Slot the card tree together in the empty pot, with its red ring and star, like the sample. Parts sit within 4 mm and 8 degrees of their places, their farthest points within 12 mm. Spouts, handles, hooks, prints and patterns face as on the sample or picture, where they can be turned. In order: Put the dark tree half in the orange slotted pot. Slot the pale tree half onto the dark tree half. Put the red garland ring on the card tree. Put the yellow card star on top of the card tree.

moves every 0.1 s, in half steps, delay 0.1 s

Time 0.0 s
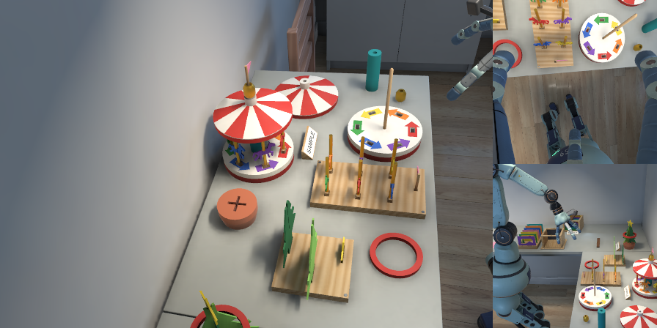C545 R589631418465590527571507570142t500418647i571541647m429541647e685530393

hold
B504498500
B513492500
B524485500
B535478501
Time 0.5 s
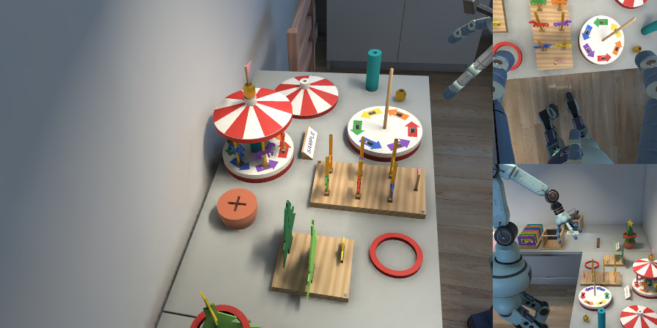C545 R584630420464589527571507570142t500418647i571541647m429541647e680530396

B544473501
B550469501
B551468501
B548471501
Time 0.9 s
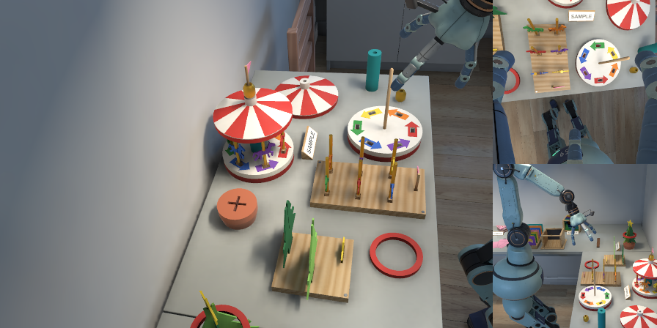C545 R561631432465590527571507570142t500418647i571541647m429541647e658530407

B544474500
B536478500
B525484500
B513491501
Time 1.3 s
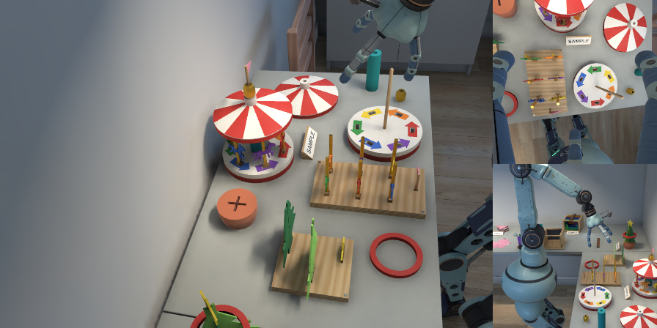C545 R543631440465590526571507570142t500418647i571541647m429541647e641530415

hold
hold
hold
hold
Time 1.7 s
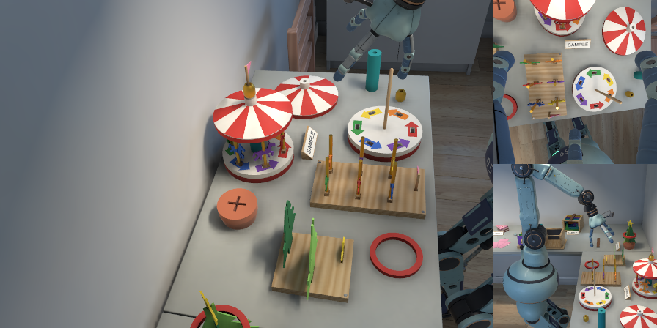C545 R543630440464590527571507570142t500418647i571541647m429541647e640530416

hold
hold
hold
R496504494500496500500t500505500i495497500m505497500
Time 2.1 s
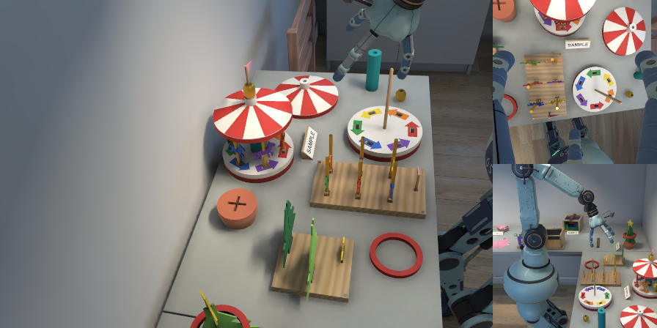C545 R543631440464590526571507571142t500418647i571541647m429541647e640530416

R488508488500490500500t500512500i490494500m510494500
R479512479500480498500i490494500m510494500
R471516471500472498500t500510499i491495499m509495499
R467518467498468498500t500506500i491495500m509495500
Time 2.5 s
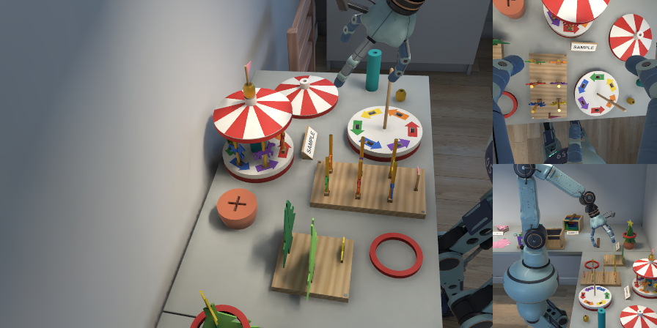C545 R538634435462590520558506581120t500432647i558534647m442534647e636530416

R469516467498464498500t500506500i490495500m510495500
R471514469500464498500t500505500i490494500m510494500
R473514473500464498500t500506500i490494500m510494500
R473514473498464498500t500507500i490494500m510494500
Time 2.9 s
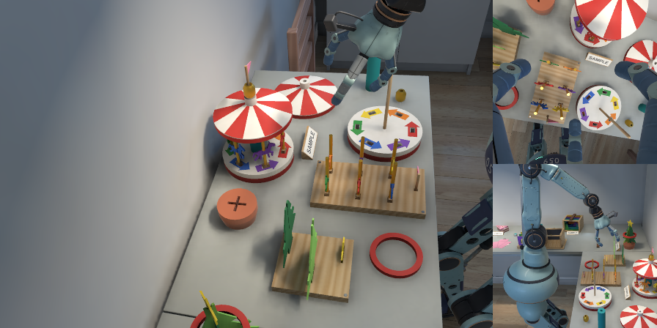C545 R531637428460591509534505594097t500439647i547527647m453527647e629530417

R471512473498464498500t500508500i490494500m510494500
R473512475500464498500t500509500i490494500m510494500
R475512475500464498500t500509500i490494500m510494500
R477512475500464498500t500509500i489494500m511494500
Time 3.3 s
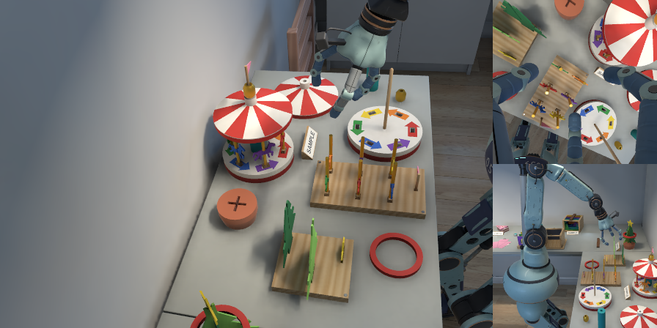C545 R525640422460592499507505600073t500449647i536520647m464520647e622531417

R477512475500464498500t500509500i489494500m511494500
R475512475500464500500t500512500i489494500m511494500
R475512475500462500500t500512500i489494500m511494500
R477512477500464498500t500512500i490494500m510494500
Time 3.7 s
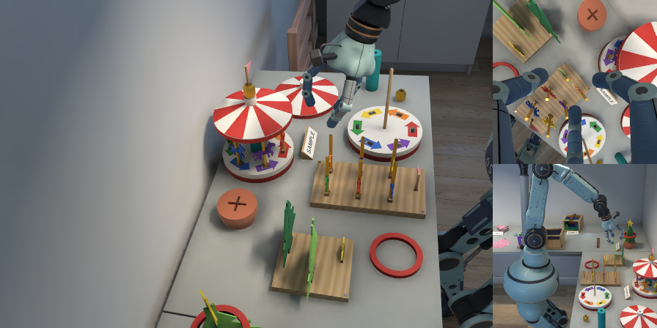C545 R521642417463592490483504599048t500461647i525514647m475514647e614533418

R475512477500464498500t500512500i495497500m505497500
R475512477502464498500t500512500i496497500m504497500
R477512477502464500500t500512500
R477514477502464500500t500506498i489494496m511494496
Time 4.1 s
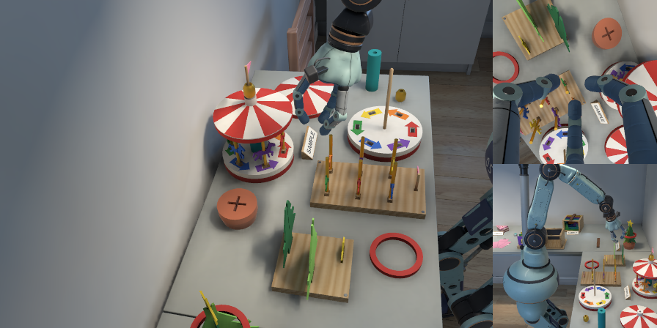C545 R515646411469593481454503589027t500477647i518510647m482510647e606536418

R475514477502464498500t500504500i499500500m501500500
R475514475500464498500t500502500
R475514475500466500500i504502501m496502501
R475516475502464500500
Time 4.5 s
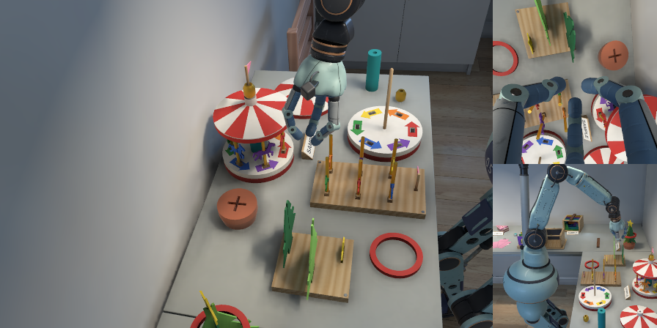C545 R510648406475594475434503575023t500480647i517510647m483510647e597539418

R475518475502464500500
R473520473502464500500
R473520473502466500500
R475524473502466500500
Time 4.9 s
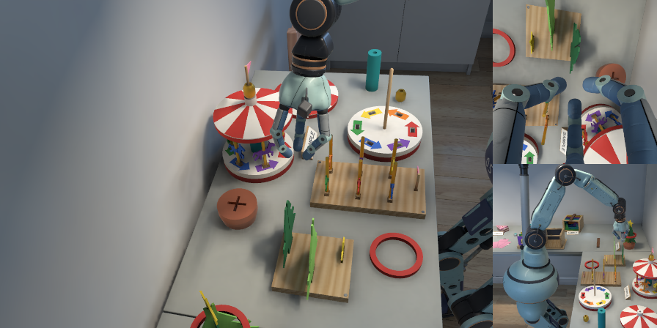C545 R505653400483594472416502555024t500480647i517510646m483510646e588545417

R475528473502466502500
R475532473502466502500
R479534475502470500500
R487528484500478500500
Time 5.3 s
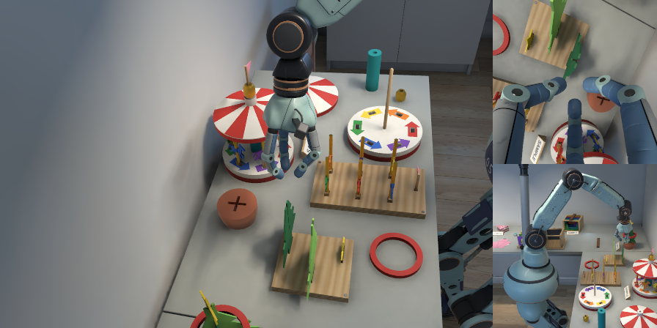C545 R499661393492595470405501530024t500480647i517510646m483510646e578552415

R494520492500486500500
R498510498
hold
R500500500
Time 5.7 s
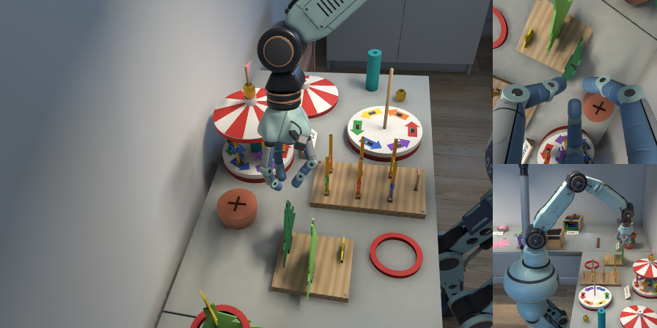C545 R499662393493595470403501526024t500480647i517510646m483510646e576554415

hold
R500502500
R500508500
R500518498
R498536496500498502500
R498548494
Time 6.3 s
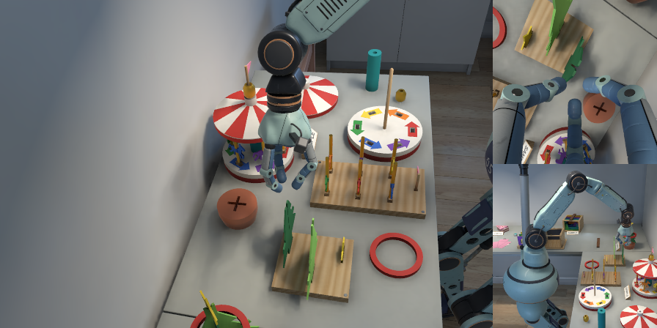C545 R499667392492595470403500525024t500480647i517510646m483510646e574556415

R498550494502498500500
R500546494
R500536492
R502526492
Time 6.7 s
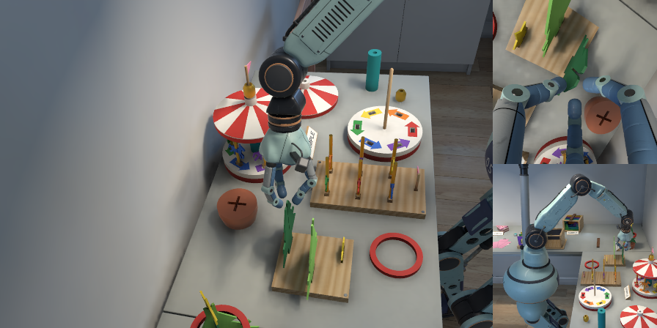C545 R499676391493595470403500524024t500480647i517510646m483510646e569560413

R502522492
R502518494
hold
R500502500
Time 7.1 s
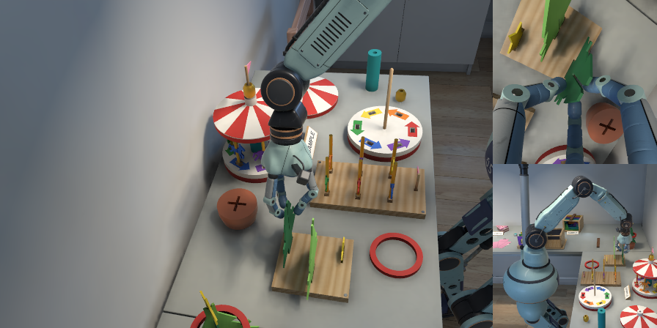C545 R499680390493595470403500524024t500480647i517510646m483510646e568562413

Rt500505500i496498500m504498500
hold
Rt500505500
Rt500505500i496498500m504498500
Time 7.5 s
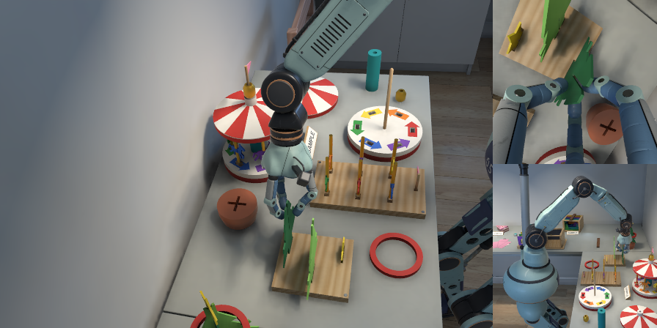C545 R499680390493595470403500524017t500484647i514508646m486508646e568562413

Rt500505500i496498500m504498500
Rt500505500i496498500m504498500
Rt500501500i499500500m501499500
Rt500505498i494496497m506496497
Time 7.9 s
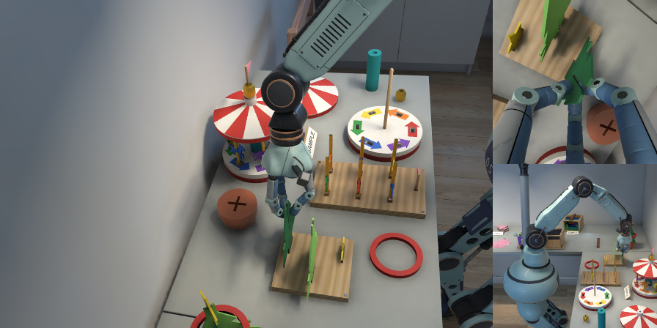C545 R499680390493595470403500524008t500489647i511507647m489507647e568562413

Rt500510494i488492492m512492492
Rt500514492i483490489m517490489
Ri487491491m513491491
Rt500514493i488491492m513491492
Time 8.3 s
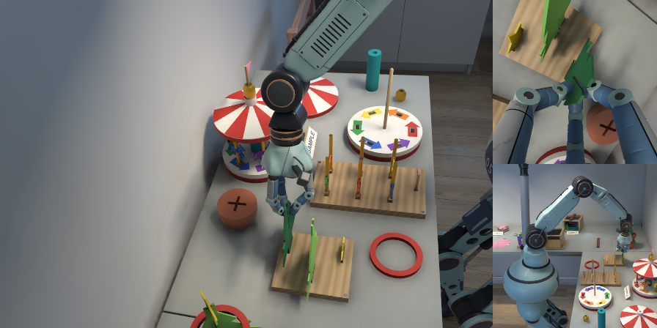C545 R499680390493595470403500524000t500491646i506505644m494505644e568562413

Rm512491491
Rt500514492m512490491
Rt500513492i488490491
R500498500t500512493i490491492m510491492
R500490500
R500478500
R498462502
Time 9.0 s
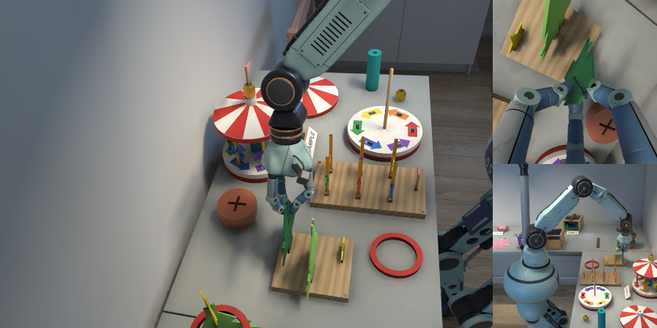C545 R499678390493595470403500524000t500491646i506505644m494505644e569561413

R492448508
R475438523498498498500t500513492i490490492m510490492
R455440540
R442454554500498496500
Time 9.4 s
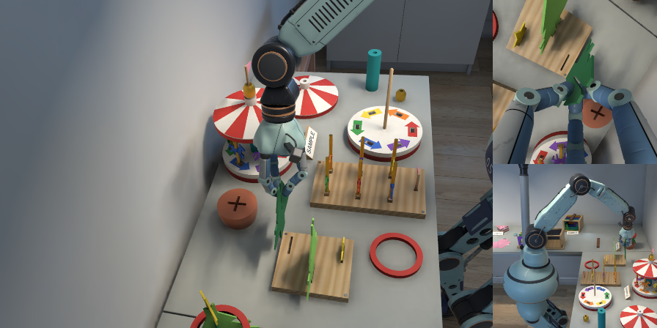C545 R492664396494595470403501523000t500491646i506505644m494505644e571559416

R434470562500498496500
R428486566t500515492i489489492m511489492
R430502564498500498500
R440520556498500498500
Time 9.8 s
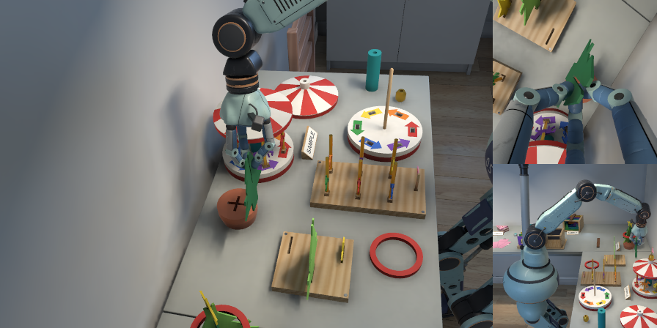C545 R479662409497595469403504523000t500491646i506504644m494504644e562570422

R453534544500498498500
R471534525t500514492i491489492m509489492
R488526508t500513492i492490493m508490493
R498512502
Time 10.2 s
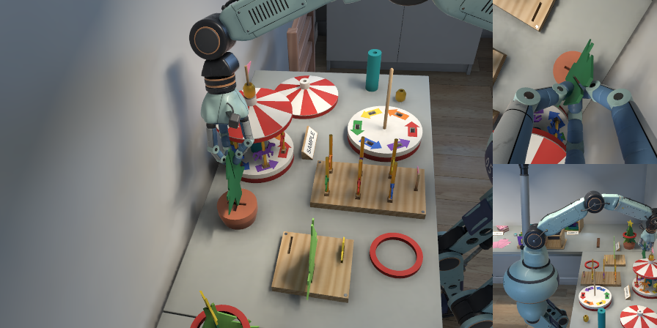C545 R472668415498595469403505522000t500490646i506504644m494504644e555581426

Rt500513493i493491494m507490494
hold
Rt500515492i492490493m508490493
hold
R496500498
R494502498500498500500
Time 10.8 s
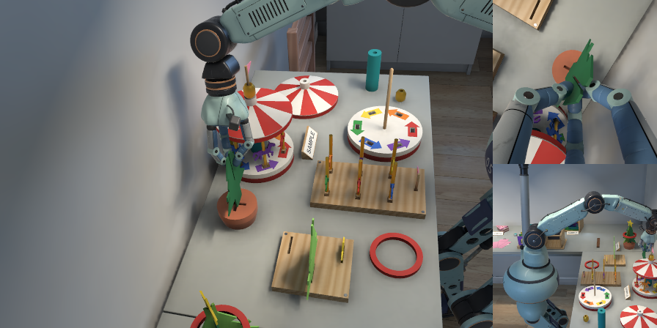C545 R471669415498595469403505522000t500490646i506504644m494504644e555581426

R492502500t500514492i493490494m507490494
R492502500500498500500
R496506500
R498510500
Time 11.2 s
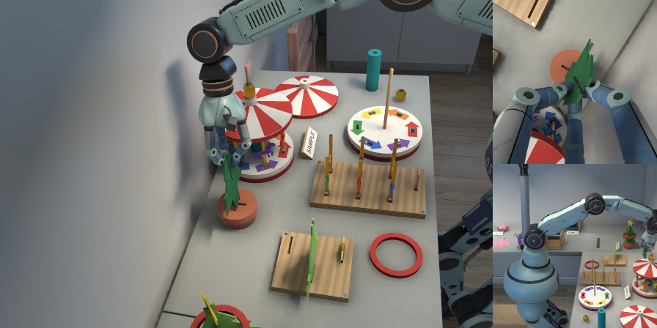C545 R470669415498595469402505520000t500490646i506504644m494504645e554584426

R500510500
R500510500
R500510500
R500510500
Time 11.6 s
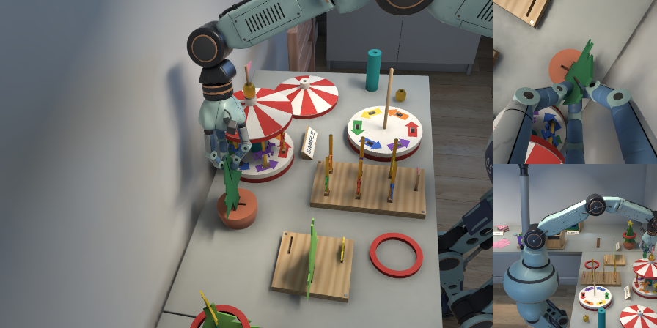C545 R470672415498595469402505520000t500490646i506504644m494504645e553585426

R500510500i494490495m506490495
R500510500
R500510500
R500510500
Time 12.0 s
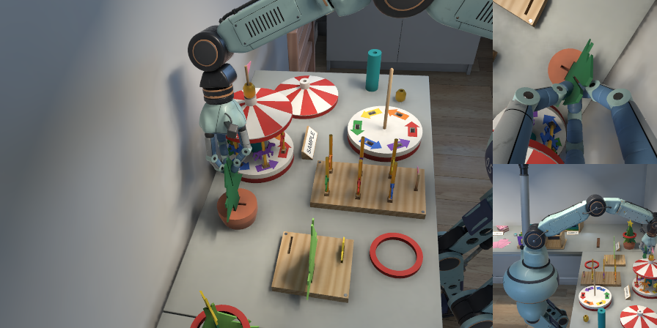C545 R470674415498595469402505520001t500490646i506504645m493504645e553586426

Ri495491495m505490495
Ri496491495m504490495
Ri496491496
Ri497491496m504491496
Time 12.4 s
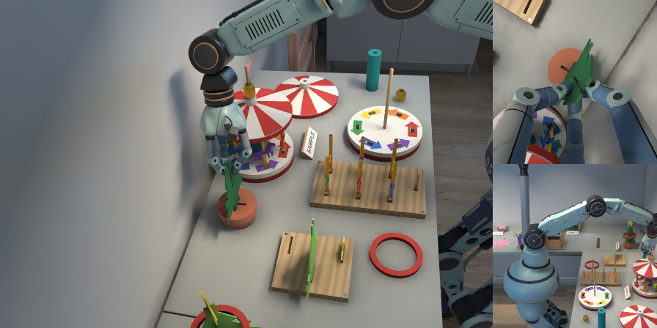C545 R470675415498595469402505520001t500490646i507504645m493504645e553586426

Rt500510494i497495497m504494497
Rt500504498i499498499m501498499
R500498500t500499500i501500500m499500500
Rt500497500i503501500m497501500
R500498500t500495500i505502500m495502500
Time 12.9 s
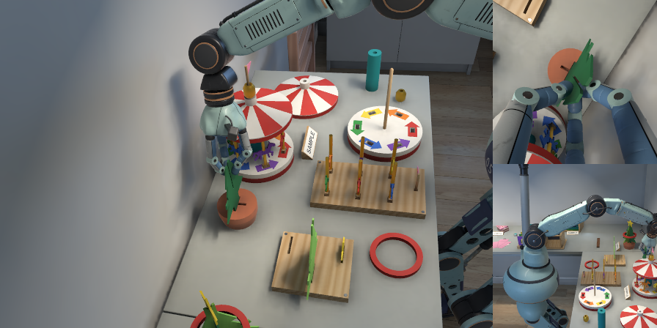C545 R470675415498595469402505520003t500488647i507505645m493504645e553586426

R500496500t500492500i509505501m490505501
R500494500t500493500i508505501
R500488502t500496500i506504501m494504501
R500478506i503502501
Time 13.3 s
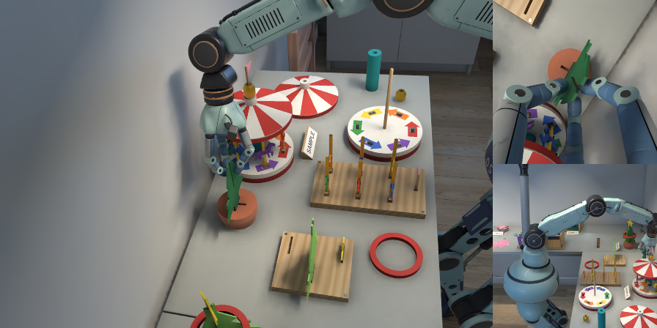C545 R470673416498595469402505520022t500480646i516509646m484509646e553585426

R500464512
R504452512498500500500
R522448497496500500500
R539446479494500502500
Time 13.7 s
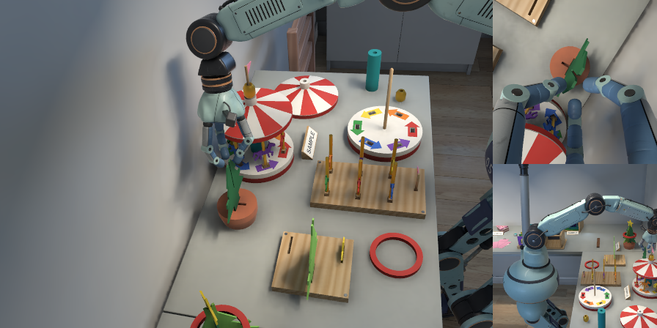C545 R471665417498595468402505520024t500480646i517510646m483510646e556579427

R555452458494502504500
R566462444492502504500
R570472436490502502500
R570478432490502502500
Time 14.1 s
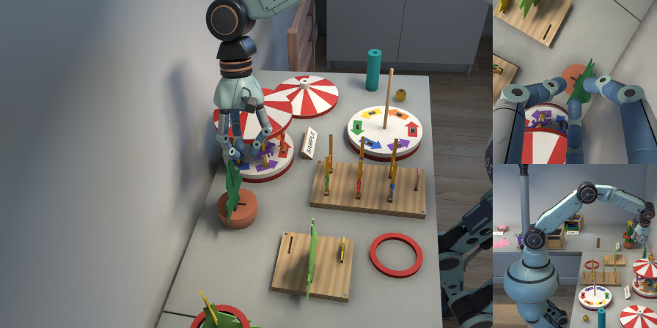C545 R486655405494592462402503522024t500480646i517510646m483510646e568561422

R568486430490504504500
R570492428488504504500
R568500428490502504500
R564506426490502504500
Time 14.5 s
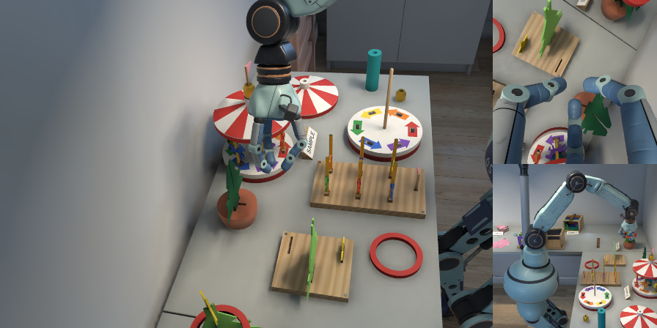C545 R501653389489589455403501524024t500480646i517510646m483510646e581550417

R552516434492502502500
R540526445494500500500
R523526461496500500500
R507520480
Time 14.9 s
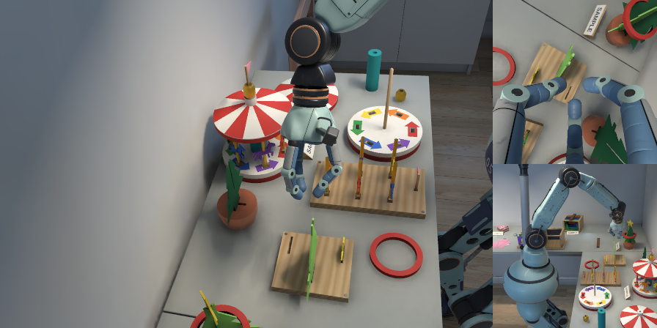C545 R509657376487587452403500525024t500480646i517510646m483510646e584547413

R502512492498500500500
hold
hold
hold
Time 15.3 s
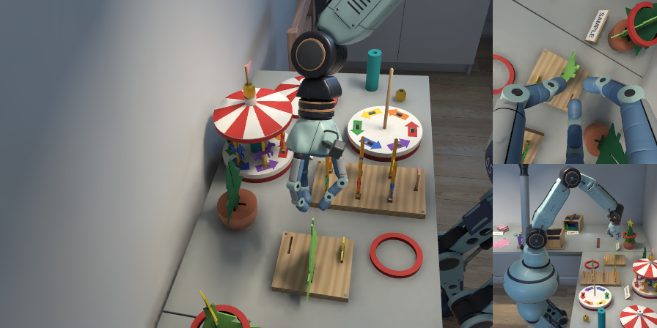C545 R510659375487586451403500525024t500480646i517510646m483510646e583548413

R500510496
R500524492502500502500
R500538486
R497544482502498502500
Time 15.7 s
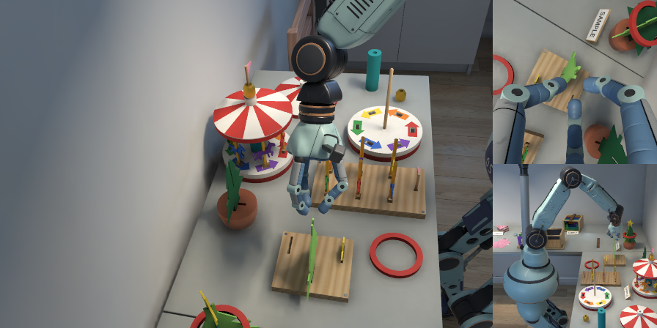C545 R510662374487586452403499525024t500480646i517510646m483510646e581550412

R495540482502498502500
R495530484
R500522488
R502518490
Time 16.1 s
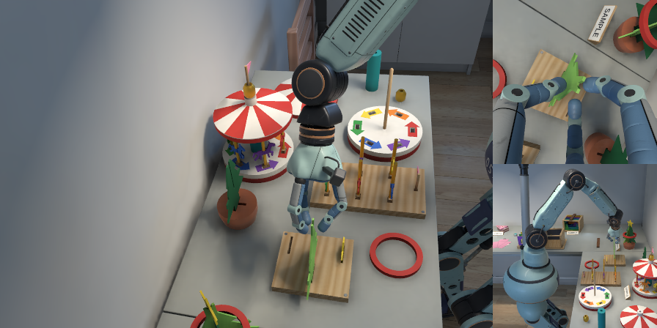C545 R509670371486587452403498524024t500480646i517510646m483510646e577553409

R502512494
hold
hold
Rt500505500i496498500m503498500
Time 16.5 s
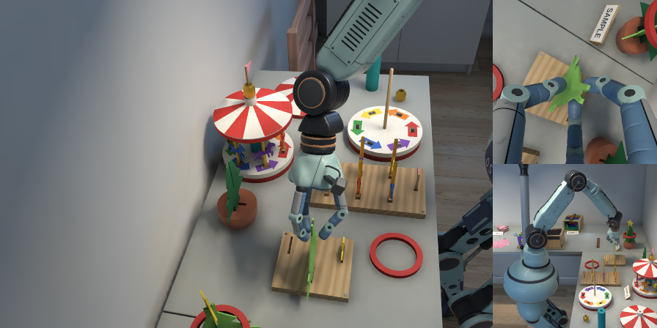C545 R509672369486587452403498524024t500480646i517510646m483510646e576554409

hold
Ri496497500m504498500
Rt500505500i496497500m504498500
Rt500505500i496497500m504498500
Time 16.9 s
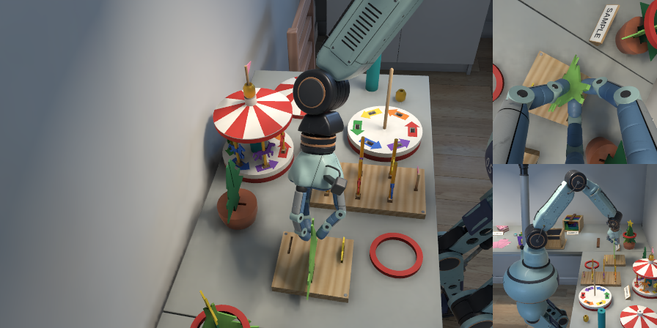C545 R509672369486587452403498524014t500485646i513507647m486508646e576554409

Ri496498500m504498500
Rt500503500i496498500m504498500
Rt500502499i496498498m503498499
Rt500508495i490494493m509494494
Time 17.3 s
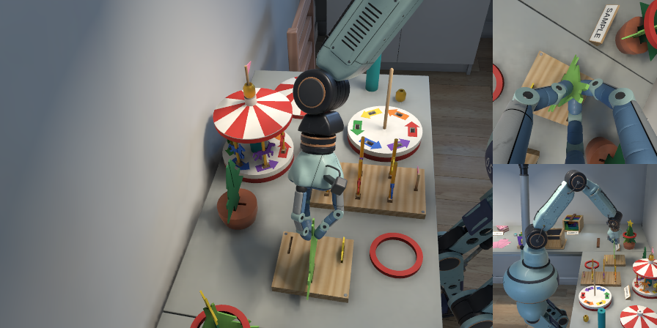C545 R509672369486587452403498524006t500489647i509506646m490506646e576554409

Rt500513493i485491489m514491490
Rt500512493i487491491
Rt500513493i488491492m512492492
Ri489490492m512491492
Rt500513493m513491491
hold
R500498500
R500488500
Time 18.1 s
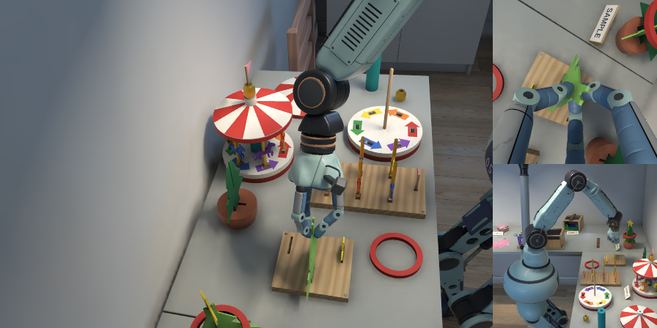C545 R509672369486587452403498524000t500491645i506505644m494505644e576554409

R500476500
R500464500500506500500
R498452502500514500500
R494440508500522500500
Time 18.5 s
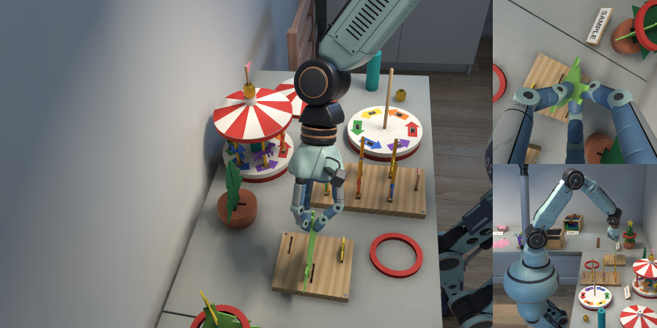C545 R509663370483587453405498531000t500491645i506505644m494505644e581550410

R490432514500530498500t500514492i490489492
R487438520500534498500
R481444523500534498500
R479448525500534498500
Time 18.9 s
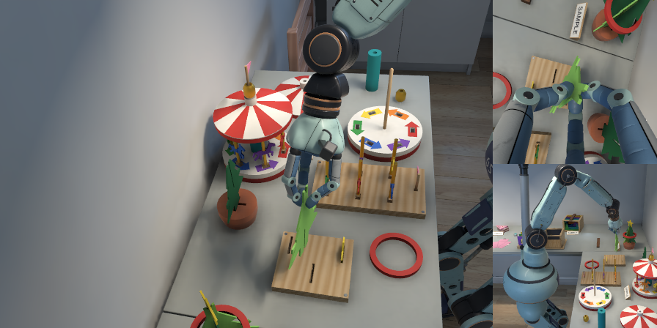C545 R505651374474587458414499552000t500491645i506504644m494505644e590543411

R477454527500534498500
R477460527500536498500
R475462527498536500500
R475464529498534500500
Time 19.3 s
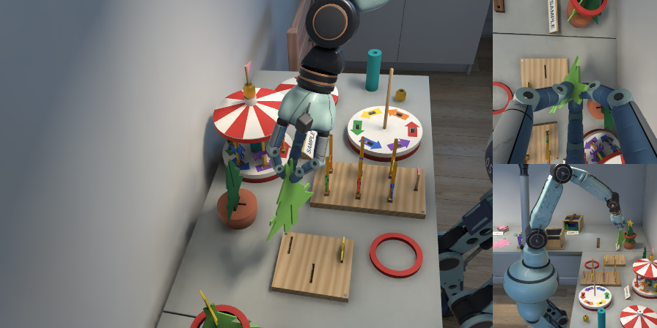C545 R500641380464587465431501572000t500491645i506504644m494505644e596541413

R473466531500536500500t499514492i491488493
R471470533500536498500
R471470533500536498500
R471472533500536500500
